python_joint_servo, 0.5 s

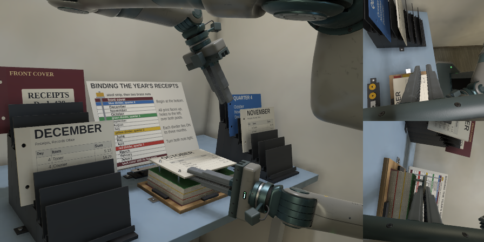R joints -16 7 -54 111 -88 -31 -12, 410 108 85, 92 38 0, 0 0 100, 4. L joints 90 26 -92 107 -70 62 -2, 496 -52 265, -24 -48 -84, -93 -13 34, 14. Torso joints 743. Base. Camera -177 580 383, 80 -57 -21, -56 -82 10
right.servo_j([-0.278, 0.119, -0.949, 1.943, -1.544, -0.548, -0.217])
right.gripper.move(0.004)
left.servo_j([1.567, 0.454, -1.602, 1.865, -1.225, 1.089, -0.036])
left.gripper.move(0.014)
torso.move(0.743)
base.move(0.000, 0.000, 0.000)

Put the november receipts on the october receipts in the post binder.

right.servo_j([-0.277, 0.121, -0.951, 1.939, -1.553, -0.549, -0.209])
right.gripper.move(0.000)
left.servo_j([1.561, 0.188, -1.596, 1.568, -1.297, 1.010, -0.058])
torso.move(0.744)
